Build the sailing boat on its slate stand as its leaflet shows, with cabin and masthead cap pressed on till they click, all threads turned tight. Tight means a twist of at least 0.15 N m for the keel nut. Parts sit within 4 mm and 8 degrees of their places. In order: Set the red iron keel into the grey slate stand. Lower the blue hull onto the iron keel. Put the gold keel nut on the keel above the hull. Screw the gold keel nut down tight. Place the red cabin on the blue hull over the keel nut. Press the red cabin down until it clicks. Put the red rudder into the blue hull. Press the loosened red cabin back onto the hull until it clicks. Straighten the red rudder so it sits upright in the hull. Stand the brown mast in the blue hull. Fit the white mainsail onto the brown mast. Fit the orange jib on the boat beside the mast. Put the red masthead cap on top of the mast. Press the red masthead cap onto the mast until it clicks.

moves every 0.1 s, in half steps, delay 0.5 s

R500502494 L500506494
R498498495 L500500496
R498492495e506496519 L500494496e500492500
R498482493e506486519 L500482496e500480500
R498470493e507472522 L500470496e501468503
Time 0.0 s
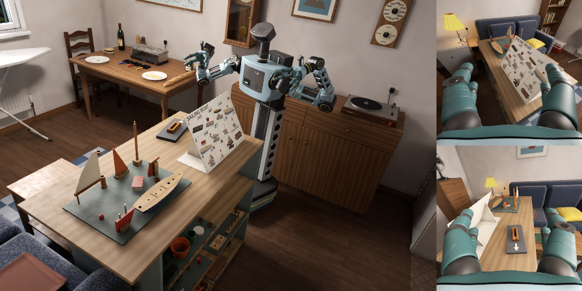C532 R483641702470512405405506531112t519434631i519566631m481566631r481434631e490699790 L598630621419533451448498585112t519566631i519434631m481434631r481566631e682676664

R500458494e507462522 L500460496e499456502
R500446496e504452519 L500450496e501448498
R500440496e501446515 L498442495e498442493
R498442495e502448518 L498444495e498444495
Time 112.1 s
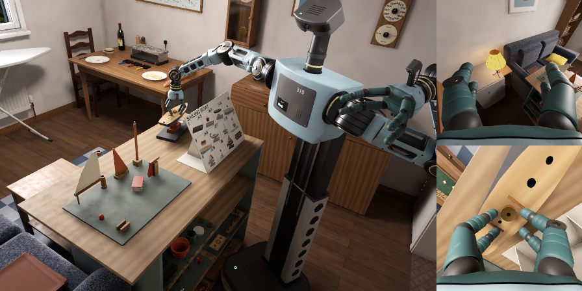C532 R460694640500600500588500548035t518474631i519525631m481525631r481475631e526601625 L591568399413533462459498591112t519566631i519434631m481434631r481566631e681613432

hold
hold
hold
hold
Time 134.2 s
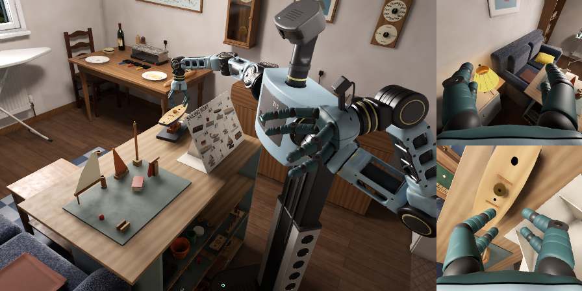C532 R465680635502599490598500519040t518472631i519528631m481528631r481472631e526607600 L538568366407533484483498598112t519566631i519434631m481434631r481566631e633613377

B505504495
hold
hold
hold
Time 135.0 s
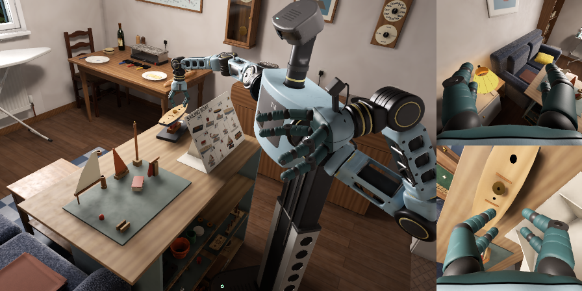C532 R465680633502599490598500518040t518472631i519528631m481528631r481472631e526607599 L534568364407533486484498599112t519566631i519434631m481434631r481566631e630613374

R495490474502500501500t500491500i500509500m500510500r500490500
R489484451504502501500t500488500i500512500m500512500r500488500
R482474416506502502500
R478470387506504500500
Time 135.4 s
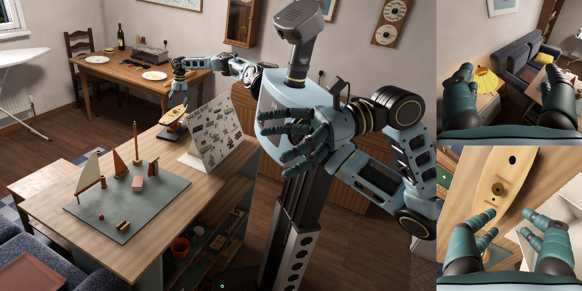C532 R465680634502599490598500518040t518472631i519528631m481528631r481472631e526607599 L536568365407533485484498599112t519566631i519434631m481434631r481566631e630613374

R474466364506504500500
R472466355506504500500
R468468351507504503500
R468470353507504503500
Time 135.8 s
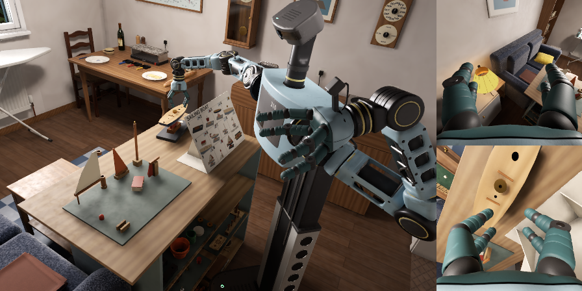C532 R464678630502600491598500518058t518463631i519536631m481536631r481464631e528602600 L535568365407533485484498599112t519566631i519434631m481434631r481566631e630613374

R468472353507504503500
R468476353508504501500
R467478355508504501500
R465482356507504503500
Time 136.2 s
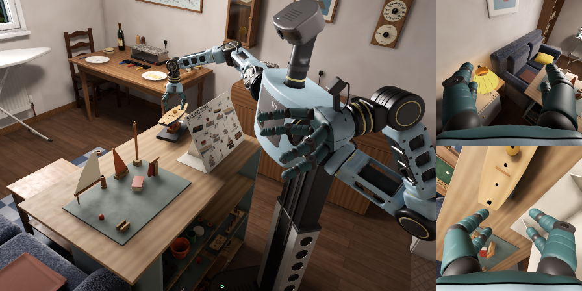C532 R459673609501600496599499516064t518460631i519540631m481539631r481461631e530594600 L535568365407533485484498599112t519566631i519434631m481434631r481566631e630613374

R463484355507504503500
R463490354510504502500
R462494351510504502500
R465500350510504502500e414556412
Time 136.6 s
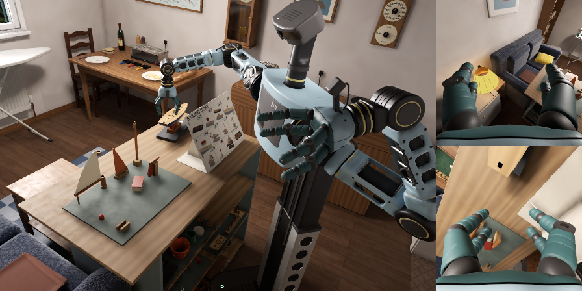C532 R454669585501600502599499514064t518460631i519540631m481539631r481461631e527604599 L535568365407533485484498599112t519566631i519434631m481434631r481566631e630613374

R464508352510504502500e416534411
R465516354510504502500e419516409
R466528359510504502500e426514402
R465542365509502504500
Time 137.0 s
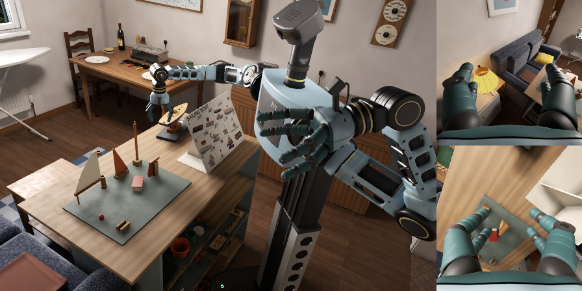C532 R448667562500600507599499511064t518460631i519540631m481539631r481461631e515623589 L535568365407533485484498599112t519566631i519434631m481434631r481566631e630613374

R468562375507502503500
R470580386507502503500
R473602407507504503500
R478620428506502502500
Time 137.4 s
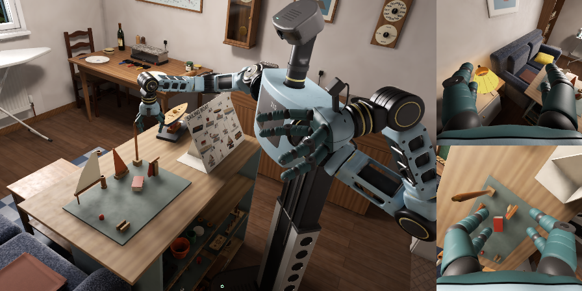C532 R442669538500599513600499508064t518460631i519540631m481539631r481461631e502627574 L535568364407533485484498599112t519566631i519434631m481434631r481566631e630613374

R484634458504502501500
R490636481
R496618500501500503500
R500592511
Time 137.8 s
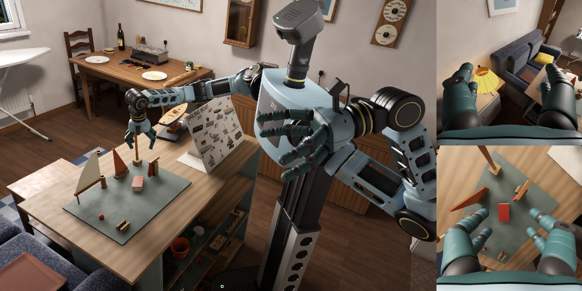C532 R437677520500598517600499507064t518460631i519540631m481539631r481461631e495630560 L535568364407533485484498599112t519566631i519434631m481434631r481566631e630613374

R502556511
hold
hold
R502502505
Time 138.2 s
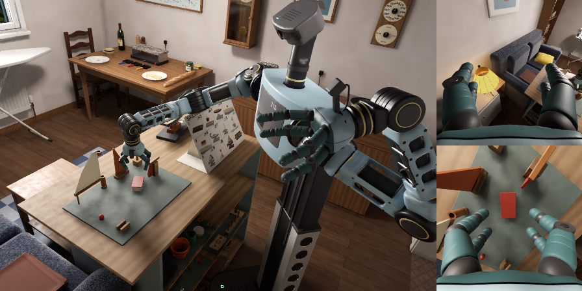C532 R433697510500598521600499505064t518460631i519540631m481539631r481461631e493635546 L535568364407533485484498599112t519566631i519434631m481434631r481566631e630613374

hold
hold
hold
hold
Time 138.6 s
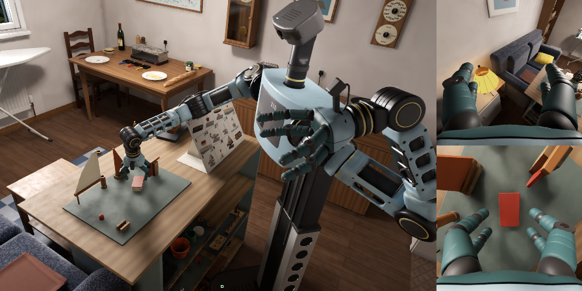C532 R433709511499598521600500506064t518460631i519540631m481539631r481461631e495637542 L535568364407533485484498599112t519566631i519434631m481434631r481566631e630613374

R501500503
hold
hold
R501500503
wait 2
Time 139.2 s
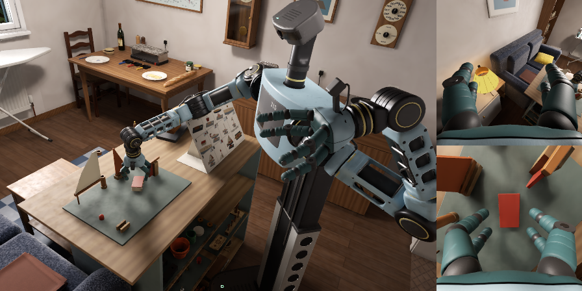C532 R433709511499598521600500506064t518460631i519540631m481539631r481461631e495638542 L535568364407533486484498599112t519566631i519434631m481434631r481566631e630613374

R502512505
R503526510t500504500i500496500m500497500r500503500
R504538512i500494500m500494500r500506500
R503544514i500497500m500497500r500503500
R502544511t500505500i500493500m500492500r500508500
R502542511t500501500i500501500m500501500r500499500
R503536510i500501500m500501500r500499500
R503532510t500498500
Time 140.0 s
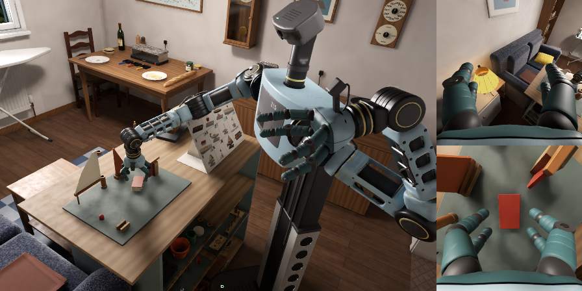C532 R433712512499598521600500506061t518462631i519538631m481538631r481462631e495638541 L535568364407533486484498599112t519566631i519434631m481434631r481566631e630613374

hold
R502510505
hold
Rt500506500i500494500m500494500r500506500
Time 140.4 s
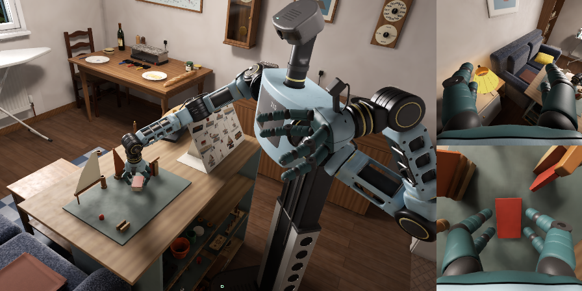C532 R433719513499598521600499506053t518465631i519534631m481534631r481466631e496640539 L535568364407533485484498599112t519566631i519434631m481434631r481566631e630613374

R501500503t500512500i500488500m500488500r500512500
Rt500512500i500488500r500512500
Rt500504499i500494499m500494499r500507499
Rt500507498i500488497m500488497r500513497
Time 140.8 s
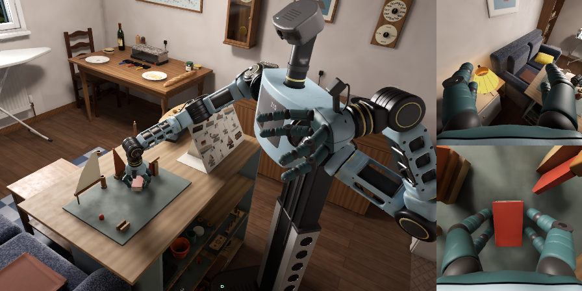C532 R433723514499598521600500506056t518464631i519536631m481535631r481465631e496640537 L535568364407533486484498599112t519566631i519434631m481434631r481566631e630613374

Rt500512496i500480494m500481494r500520494
Rm500481494
R503492503t500510497i500484496m500485496r500516496
R504484501t500508498i500486497m500487497r500513497
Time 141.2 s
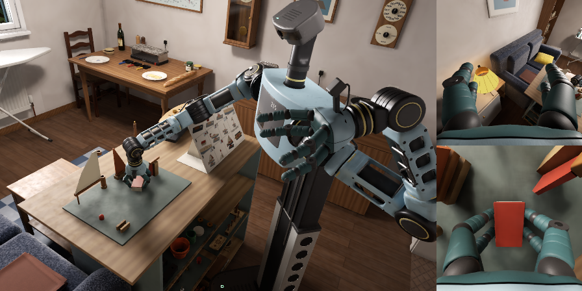C532 R433722514499598521600500506041t518472632i519529632m481528631r481471631e496640537 L535568364407533486484498599112t519566631i519434631m481434631r481566631e630613374

R501478503t500507498i500487497m500488497r500512497
R501474503t500509498i500485496m500486496r500514496
R501466503t500510497i500483495m500483495r500517495
R502458501t500512497i500481494m500482495r500519495
R502456501
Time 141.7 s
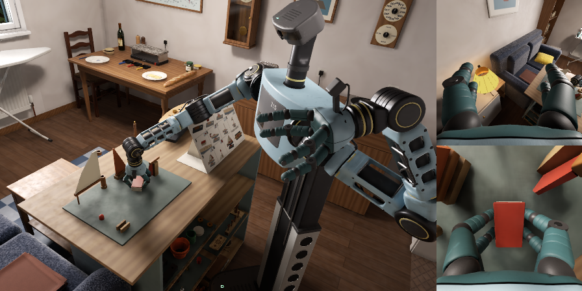C532 R433722514499598521600500506039t518473631i519528631m481527631r481472631e496640538 L535568364407533486484498599112t519566631i519434631m481434631r481566631e630613374

R502458501
R501472503
R501484503
hold
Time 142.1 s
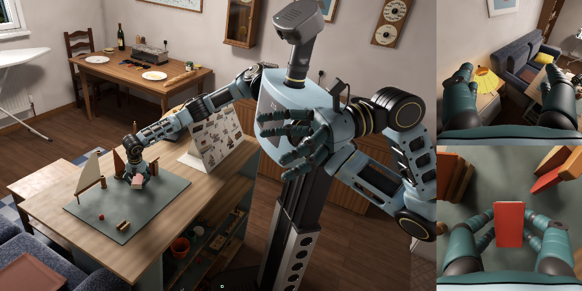C532 R433718514499598521600500506039t518473630i519528631m481527631r481472631e496639541 L535568364407533486484498599112t519566631i519434631m481434631r481566631e630613374

hold
hold
R503476503
R502450505
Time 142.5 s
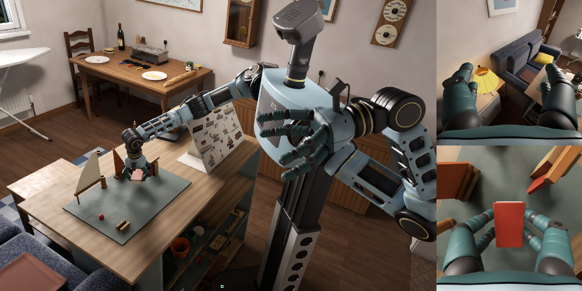C532 R433712514499598521600500506039t518473630i519527631m481527631r481472631e495638544 L535568364407533486484498599112t519566631i519434631m481434631r481566631e630613374

R504416512498500499500e499486538
R504392523496502499500
R508376535492504499500
R511372551490504498500
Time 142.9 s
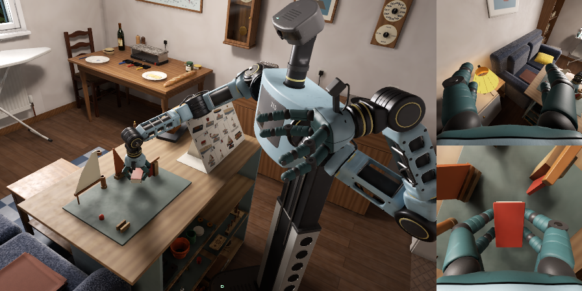C532 R433711514499598521600500506039t518473630i519527631m481527631r481472631e495638545 L535568364407533486484498599112t519566631i519434631m481434631r481566631e630613374

R513374567488506498500
R516382581488506498500
R519390593485508499500
R521400602485510499500
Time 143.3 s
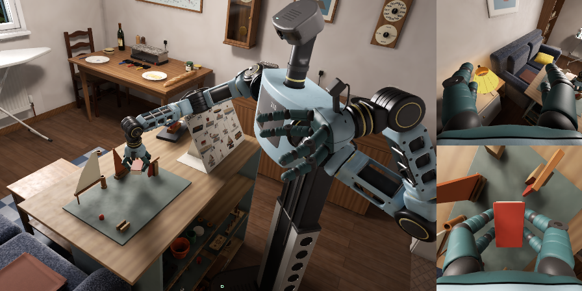C532 R434695517499598519600500505039t518473630i519527631m481527631r481472631e495635553 L535568364407533486484498599112t519566631i519434631m481434631r481566631e630613374

R524412612485510499500
R525422621488510498500
R527432628490512498500
R527442632492512499500
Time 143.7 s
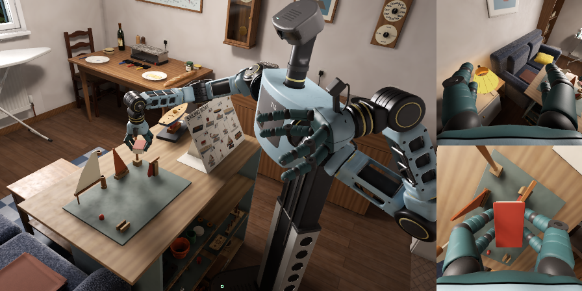C532 R436676528500599512600500502039t518473630i519527631m481527631r481472631e498629566 L535568364407533486484498599112t519566631i519434631m481434631r481566631e630613374

R528452635492512499500
R530460635494512500500
R529468637496512500500
R529474637497514501500
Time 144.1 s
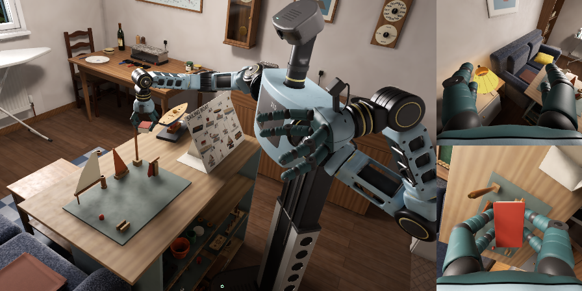C532 R439662547500600505600500496039t518473630i519527631m481527631r481472631e505622580 L535568364407533486484498599112t519566631i519434631m481434631r481566631e630613374

R529482639500514500500
R529490639503514499500
R529498639505512498500
R529506637507512498500
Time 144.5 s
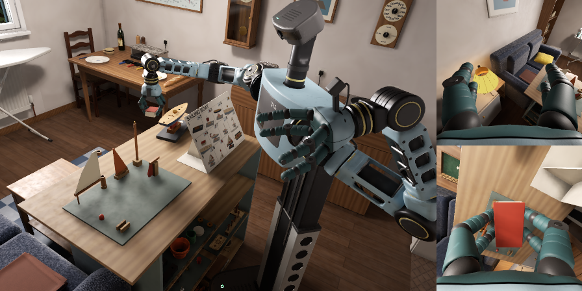C532 R443656569501600500599500489039t518473630i519527631m481527631r481472631e515614592 L535568365407533486484498599112t519566631i519434631m481434631r481566631e630613374

R529514637511512500500
R530520635511512498500
R529530633514512497500
R528540630517512496500
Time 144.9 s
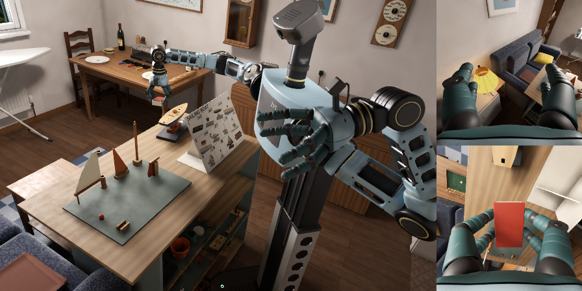C532 R448654591501600500598499481039t518473630i519527631m481527631r481472631e523606597 L535568365407533486484498599112t519566631i519434631m481434631r481566631e630613374

R525556625519512496500
R524568618519510496500
R522584600519510494500
R518592582517508496500
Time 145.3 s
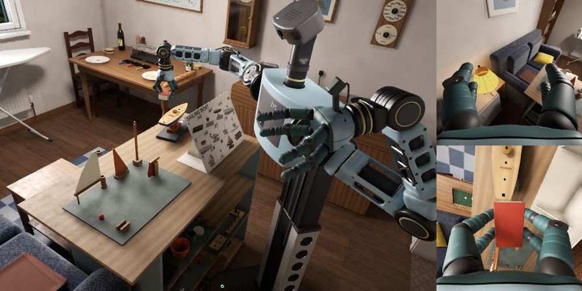C532 R452657614502600505597499475039t518473630i519527631m481527631r481472631e526602599 L535568365407533486484498599112t519566631i519434631m481434631r481566631e630613374

R514588554512504496500
R508572529510502497500
R503546510
R502524501
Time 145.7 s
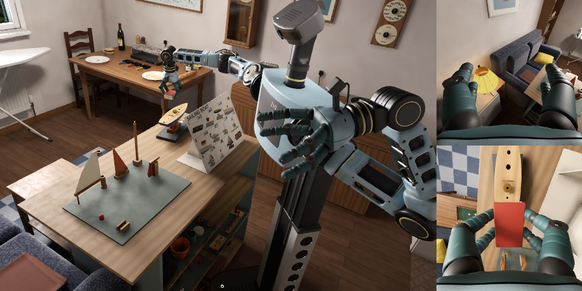C532 R456667634505599513595499469039t518473630i519527631m481527631r481472631e524607598 L535568365407533486484498599112t519566631i519434631m481434631r481566631e630613374

hold
hold
hold
R501498498t500511498m500481494
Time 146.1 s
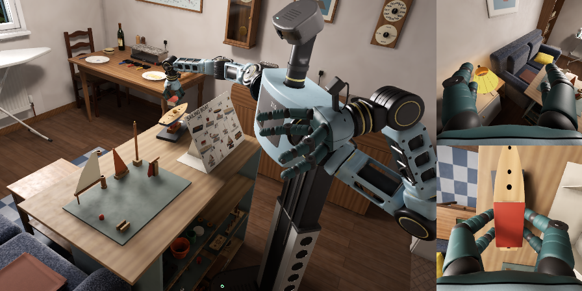C532 R458680641508598518594499466039t518473630i519527631m481527631r481472631e520613595 L535568365407533486484498599112t519566631i519434631m481434631r481566631e630613374

R501502498 L503504499
R501516498e500520500 L503518499e500518500
R501532498e500536500 L503532499e500534500
R503540499e502546501 L503542499e499544497
R503534499e502538501 L503536499e499538497
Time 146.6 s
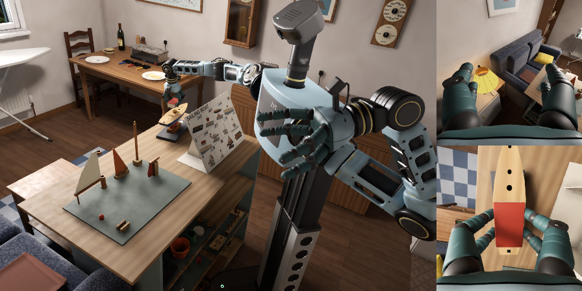C532 R458681642508598519594499466039t518473630i519527631m481527631r481472631e519614594 L535568365407533485484498599112t519566631i519434631m481434631r481566631e630613374

R503520499
hold
hold
hold
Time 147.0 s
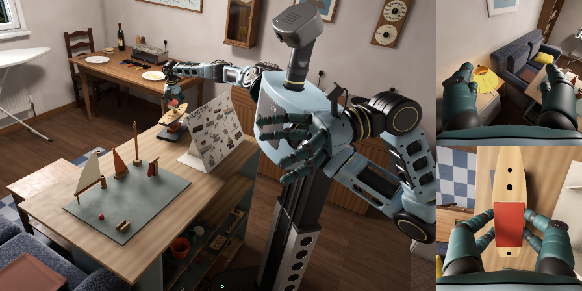C532 R457685641507598519594499466039t518473631i519527631m481527630r481472631e519618594 L535572365407533485484498599112t519566631i519434631m481434631r481566631e630617374

R501510496t500514496i500476492m500477492r500524492
R501522496t500524491i500463483m500463483r500537483
R502530494t500529488i500457477m500457477r500544477
R503528497i500456476m500457476
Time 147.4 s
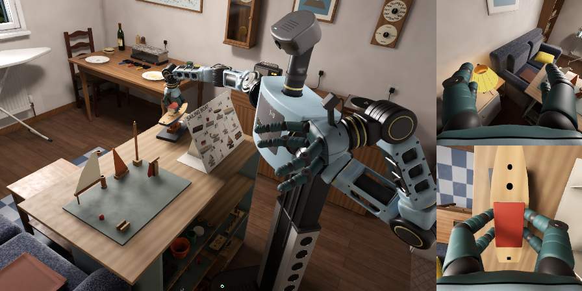C532 R457688641508598519594499466039t518473631i519527631m481527630r481472631e519621594 L535575365407533485484498599112t519566631i519434631m481434631r481566631e630620374

R503524499501502503500t500523492i500463482m500463482r500536483
R503520499t500519494i500467486m500468486r500531487
R503518499
R503516499
R501516498t500521494i500465485m500466485r500534486
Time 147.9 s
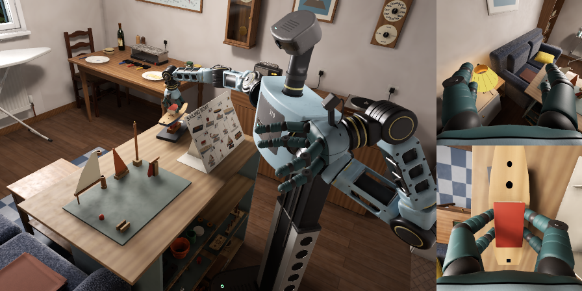C532 R457691641508598519594499466037t518474630i519527631m481526630r481473630e519623594 L535575365407533485484498599112t519566631i519434631m481434631r481566631e630620374

R501522498t500524491i500461481m500462481r500538482
R500526500t500527490i500458478m500458478r500542479
R500530500t500529487i500457476m500457476r500544476
R500532500499498497500
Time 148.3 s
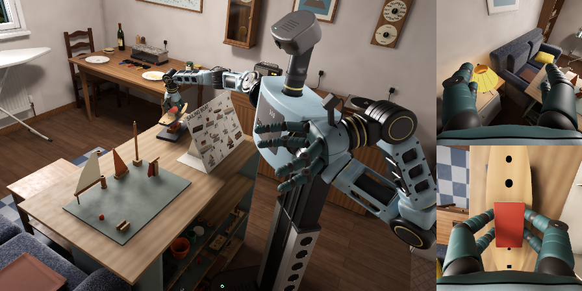C532 R458694641507598520594500465038t518473630i519527631m481526630r481473630e519624593 L535575365407533485484498599112t519566631i519434631m481434631r481566631e630620374

hold
R497532501
hold
hold
